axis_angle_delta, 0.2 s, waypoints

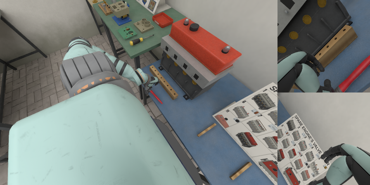R 439 -329 1104, 0 1 -100, 98 20 0, 56, tips 13 5 104, 20 74 106, 6 73 105. L 299 344 761, 0 1 -100, -100 -5 0, 13, tips 14 -21 90, 14 -55 91, 5 -37 62. Base. Head 59 60. Camera 71 58 1383, 17 43 -89, 86 -51 -8

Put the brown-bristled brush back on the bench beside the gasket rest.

right position: 0.0 0.0 0.0; gripper: 5.6; thumb: 0.0 -0.1 0.0; index: 0.0 0.0 0.0
left position: -1.4 -0.5 -2.3; rotation: 0.22 0.42 0.88 1.1; gripper: 1.4; thumb: 0.0 0.1 0.0; index: 0.0 -0.2 0.0; middle: 0.0 0.0 0.1
base: 0.0 0.0 0.0
